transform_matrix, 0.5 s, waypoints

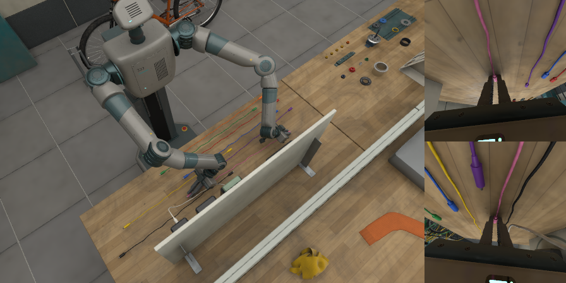R 604 -164 838, -4 -71 -70, 100 -6 0, 12. L 659 517 838, 6 71 -71, -100 9 0, 12. Base. Camera 1098 -351 2341, -39 28 -88, 62 79 -3
right matrix: 0.041 0.998 -0.043 0.604 0.699 -0.059 -0.712 -0.164 -0.714 -0.001 -0.700 0.838; gripper: 0.012
left matrix: -0.061 -0.996 0.061 0.659 -0.704 0.086 0.705 0.517 -0.708 0.000 -0.706 0.838; gripper: 0.012
base: 0.000 0.000 0.000

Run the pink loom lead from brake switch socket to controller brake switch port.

right matrix: -0.178 0.966 0.186 0.602 0.684 0.257 -0.683 -0.138 -0.708 0.006 -0.707 0.929; gripper: 0.000
left matrix: -0.121 -0.985 0.125 0.634 -0.693 0.174 0.700 0.483 -0.711 -0.001 -0.703 0.892; gripper: 0.000
